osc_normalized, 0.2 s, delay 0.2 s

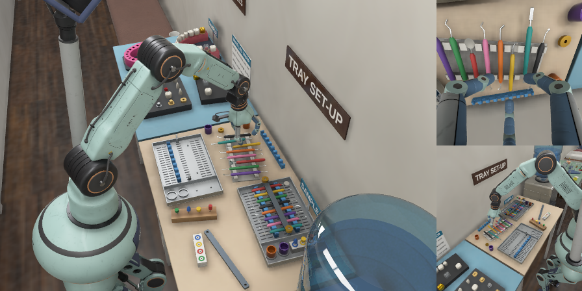R 482 283 89, 14 9 -99, 48 87 14, 59, tips 0 -37 147, 32 18 146, -32 19 147. Base. Camera 212 -934 1168, 10 73 -67, 99 -16 -2

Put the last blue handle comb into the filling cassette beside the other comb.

[0.099, -0.006, -0.015, -0.011, -0.002, -0.231, 0.17, 0.000, 0.000, 0.000, 0.000, 0.000, 0.000, 0.000, 0.000, 0.000, 0.000, 0.000, 0.000]
